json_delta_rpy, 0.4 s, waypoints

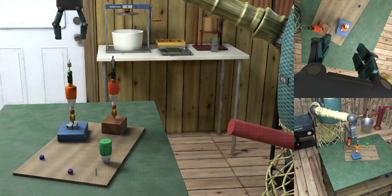R 944 -61 348, 2 15 -99, 100 -10 0, 70. Camera 857 1235 531, -12 -95 -30, -99 13 0

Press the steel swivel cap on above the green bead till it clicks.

{"arm": {"position": {"x": -2.1, "y": -25.9, "z": 10.7}, "rotation": {"roll": -0.1, "pitch": 0.1, "yaw": 0.0}}}
